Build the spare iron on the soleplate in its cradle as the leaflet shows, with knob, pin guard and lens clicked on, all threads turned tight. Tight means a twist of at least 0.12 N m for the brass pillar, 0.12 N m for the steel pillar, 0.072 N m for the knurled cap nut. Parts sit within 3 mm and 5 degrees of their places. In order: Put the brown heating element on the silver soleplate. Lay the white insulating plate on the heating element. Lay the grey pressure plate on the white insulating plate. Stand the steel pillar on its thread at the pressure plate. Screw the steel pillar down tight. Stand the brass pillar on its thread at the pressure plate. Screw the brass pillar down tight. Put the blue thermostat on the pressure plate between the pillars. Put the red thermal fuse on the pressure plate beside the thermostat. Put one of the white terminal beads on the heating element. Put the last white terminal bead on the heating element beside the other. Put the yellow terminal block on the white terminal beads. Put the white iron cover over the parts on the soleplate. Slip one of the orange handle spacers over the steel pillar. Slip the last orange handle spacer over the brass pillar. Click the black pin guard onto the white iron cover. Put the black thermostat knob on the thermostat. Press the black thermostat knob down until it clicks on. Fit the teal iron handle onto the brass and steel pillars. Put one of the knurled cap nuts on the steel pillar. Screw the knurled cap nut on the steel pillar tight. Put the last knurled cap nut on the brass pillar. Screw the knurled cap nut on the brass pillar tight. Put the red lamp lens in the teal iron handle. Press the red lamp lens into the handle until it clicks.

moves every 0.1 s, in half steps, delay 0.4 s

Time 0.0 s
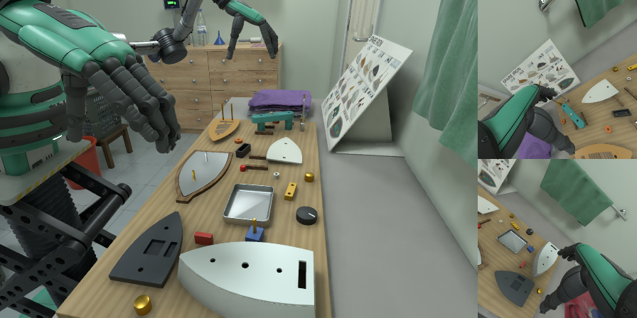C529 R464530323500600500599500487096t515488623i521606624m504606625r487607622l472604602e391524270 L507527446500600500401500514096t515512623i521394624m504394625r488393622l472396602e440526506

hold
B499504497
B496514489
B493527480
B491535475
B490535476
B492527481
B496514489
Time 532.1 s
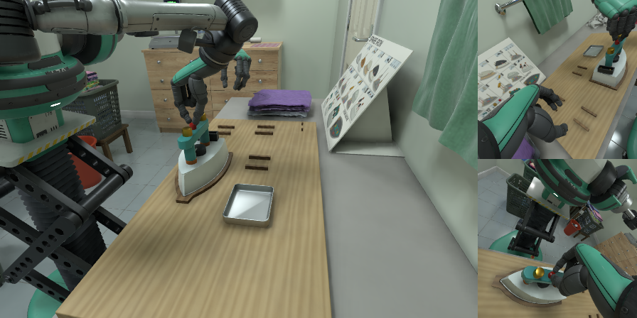C529 R472551390496600501416496555002t515535623i516560625m506544571r491540563l479539557e432499328 L492552467483597480426500568036t515479625i524427626m507428626r490460566l479461559e412508537

R495468477500468500500
R493478461500458500500t500501500
R491494449500448500500e499482504
R487504443498442500500e495466503
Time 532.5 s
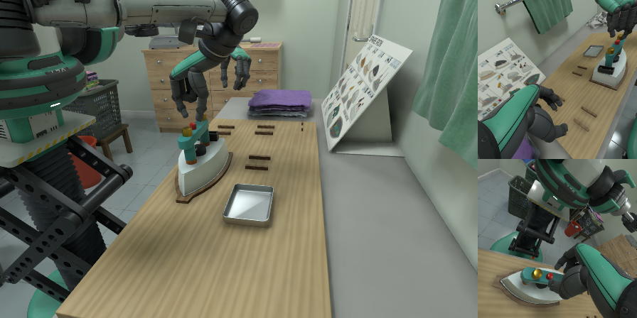C529 R472548390496600501415496553012t515527624i515566625m506544574r491540565l478539558e432498329 L492552467483597480426500568036t515479625i524427626m507428626r490460566l479461559e412508537

R487506443498440498500e491450504
R487508443500440498500e488448501
R488506445500440500500e484446503
R488508447498442500500e480444504
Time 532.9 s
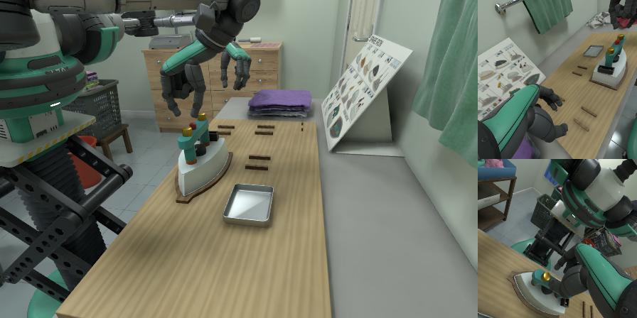C529 R470544381496600500402496520011t515529624i515565626m506544574r491540565l478539559e432495330 L492552467483597480426500568036t515479625i524427626m507428626r490460566l479461559e412508537

R490504447500440498500e479450499
R490508447500440500500e478470484
R490506447500440500500
R491506449500440498500
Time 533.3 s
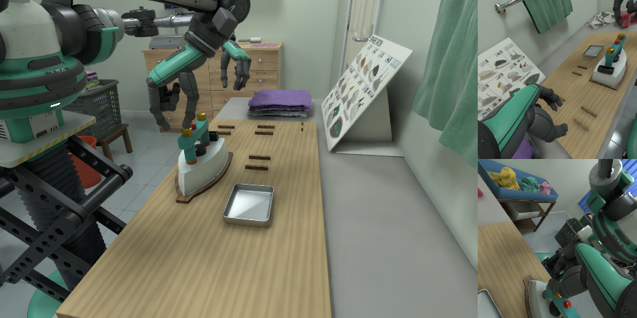C529 R468546368497600498403497476011t515529624i515565626m506544574r491540565l478539559e429485330 L492552467483597480426500568036t515479625i524427626m507428626r490460566l479461559e412508537

R489508449500442498500
R489506449500442500500
R488504447500440500500
R490504447500440500500e455488457
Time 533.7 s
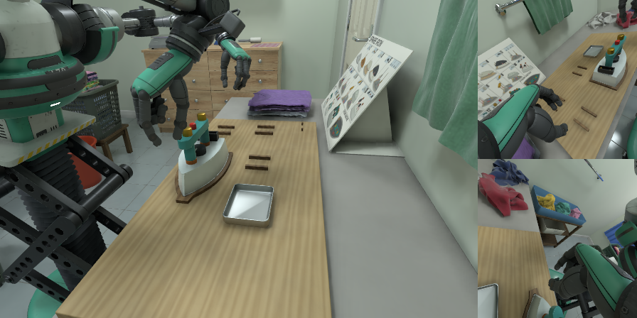C529 R466547357498600498423497436011t515529624i515565626m506544574r491540565l478539559e424477327 L492552467483597480426500568036t515479625i524427626m507428626r490460566l479461559e412508537

R490506447500442500500
R490506445500442500500
R487506443500440498500
R487508441500442498500
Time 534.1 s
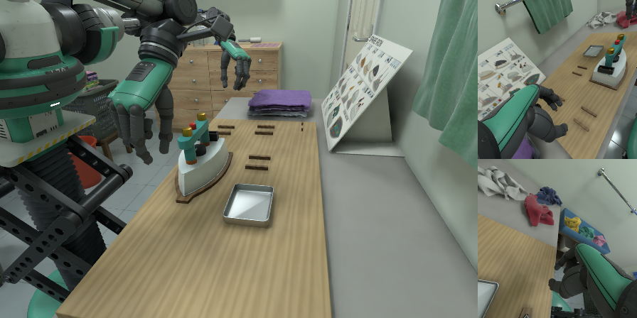C529 R464549345500600498458498409011t515529624i515565626m506544574r491540565l478539559e417475317 L492552467483597480426500568036t515479625i524427626m507428626r490460566l479461559e412508537

R488508439500444500500
R490506445500448500500e422542444
R489506451498456500500e427560447
R491506459498466500500e437560459
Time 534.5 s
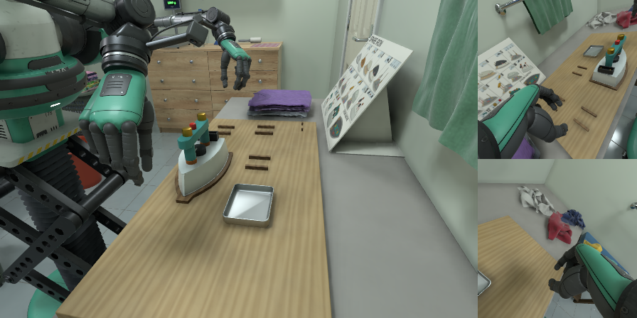C529 R461550334500600499502499400011t515529624i515565626m506544574r491540565l478539559e404475306 L492552467483597480426500568036t515479625i524427626m507428626r490460566l479461559e412508537

R493504467500474500500e446550471
R495502479500484500500e465536483
R498500490
hold
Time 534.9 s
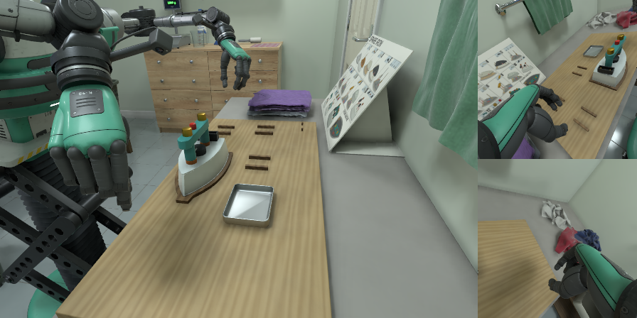C529 R460551324500600499534499406011t515529624i515565626m506544574r491540565l478539559e387484293 L492552467483597480426501568036t515479625i524427626m507428626r490460566l479461559e412508537

hold
R500500502500500500500
R500500500
hold
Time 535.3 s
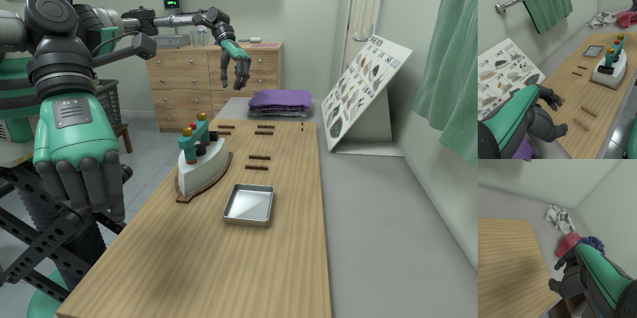C529 R459552319500600500546500411011t515529624i515565626m506544574r491540565l478539559e380492289 L492552467483597480426500568036t515479625i524427626m507428626r490460566l479461559e412508537

hold
hold
hold
hold
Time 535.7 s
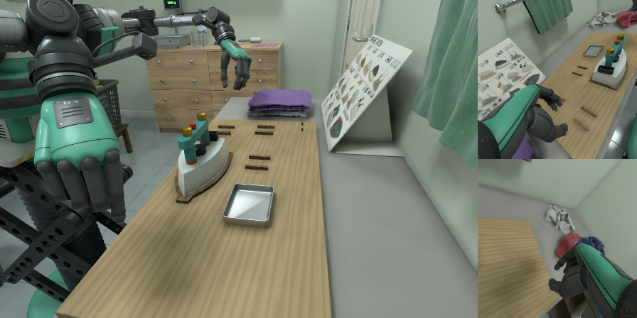C529 R459552319500600499546499411011t515529624i515565626m506544574r491540565l478539559e380491289 L492552467483597480426500568036t515479625i524427626m507428626r490460566l479461559e412508537

hold
hold
hold
hold
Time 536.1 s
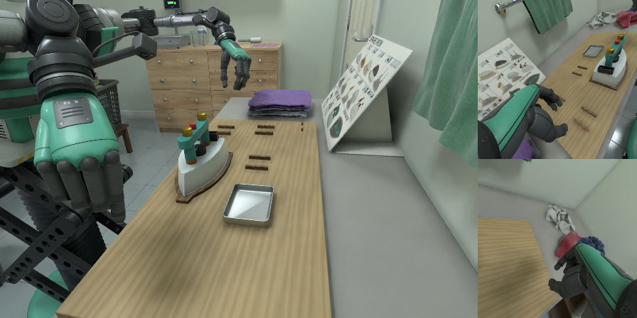C529 R459552319500600500546499411011t515529624i515565626m506544574r491540565l478539559e380491289 L492552467483597480426500568036t515479625i524427626m507428626r490460566l479461559e412508537

done
